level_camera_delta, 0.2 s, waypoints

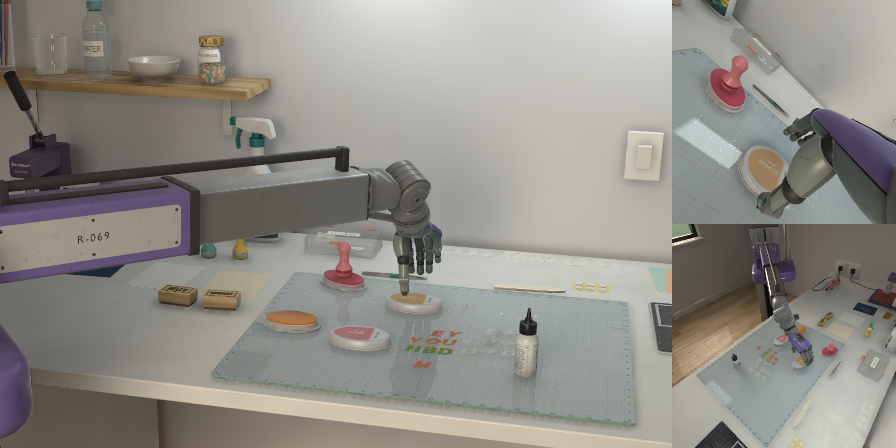R 138 649 1773, 5 100 -1, 24 0 97, 88, tips 15 -5 122, 21 98 121, 4 98 123, -12 98 119, -29 99 100. Camera 709, 0 30 96, 100 -1 0

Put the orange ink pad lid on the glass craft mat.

R508519493500500500492t500508501i500496501m500500500r500500500l500497501
